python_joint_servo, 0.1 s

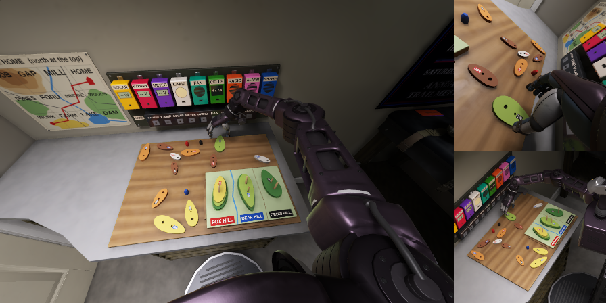R joints 83 29 -101 48 131 -58 -70, 616 -136 81, 0 0 -100, 27 96 0, 61, tips 13 3 104, 18 76 105, 3 76 105, -10 76 102, -23 75 92. Torso joints 667. Base. Head -17 50. Camera 125 -25 564, 61 -19 -77, -29 -96 0
arm.servo_j([1.456, 0.506, -1.758, 0.835, 2.285, -1.019, -1.221])
arm.gripper.move(0.061)
arm.move_thumb(0.013, 0.003, 0.104)
arm.move_index(0.018, 0.076, 0.105)
arm.move_middle(0.003, 0.076, 0.105)
arm.move_ring(-0.010, 0.076, 0.102)
arm.move_little(-0.023, 0.075, 0.092)
torso.move(0.667)
base.move(0.000, 0.000, 0.000)
head.move(-0.297, 0.871)

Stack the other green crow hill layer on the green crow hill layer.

arm.servo_j([1.404, 0.470, -1.781, 0.767, 2.320, -0.982, -1.281])
arm.move_thumb(0.012, 0.002, 0.104)
arm.move_index(0.018, 0.077, 0.105)
arm.move_middle(0.003, 0.077, 0.105)
arm.move_ring(-0.010, 0.077, 0.102)
arm.move_little(-0.024, 0.078, 0.090)
torso.move(0.668)
